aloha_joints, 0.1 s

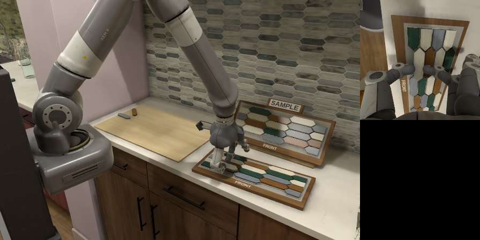R joints 22 31 -4 119 8 30 -64, 510 -196 34, 12 3 -99, 95 29 12, 16, tips 0 -23 158, 30 114 166, 0 16 160, -30 111 168. Torso joints 847. Base. Camera -142 -779 620, 56 71 -43, 78 -63 -3
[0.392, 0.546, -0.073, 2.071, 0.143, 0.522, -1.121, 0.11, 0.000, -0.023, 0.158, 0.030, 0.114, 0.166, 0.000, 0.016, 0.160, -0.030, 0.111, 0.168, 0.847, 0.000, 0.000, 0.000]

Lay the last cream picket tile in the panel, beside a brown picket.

[0.400, 0.561, -0.066, 2.069, 0.149, 0.507, -1.126, 0.01, 0.000, -0.022, 0.157, 0.030, 0.116, 0.164, 0.000, 0.014, 0.159, -0.030, 0.111, 0.167, 0.847, 0.000, 0.000, 0.000]
